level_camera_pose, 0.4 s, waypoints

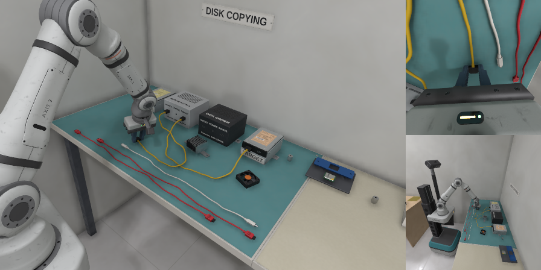R -219 620 915, -21 94 28, -81 -1 -59, 23. Base. Camera 637, 4 54 84, 100 -7 0
R445655479479594528419499441023 B500500500

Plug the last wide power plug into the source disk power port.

R447645477481594529416499446000
